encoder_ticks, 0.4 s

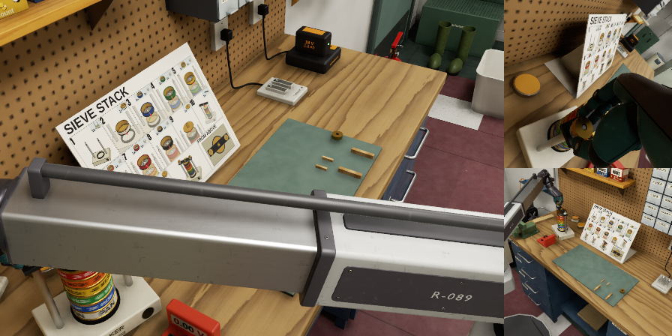R joints -37 99 294 -37 -107 97, 716 360 242, 0 0 -100, 35 -94 0, 26, tips 14 25 122, 24 67 123, 6 66 123, -8 29 71, -17 30 61. Torso joints 700. Base. Camera 166 541 794, 46 -62 -64, -80 -60 0
1631,3176,294,1627,832,3156,26,14,25,122,24,67,123,6,66,123,-8,29,71,-17,30,61,700,0,0,2048

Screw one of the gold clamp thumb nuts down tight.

1645,3186,222,1672,1097,2773,31,15,23,121,24,70,123,6,69,123,-8,29,70,-17,30,61,700,0,0,2048
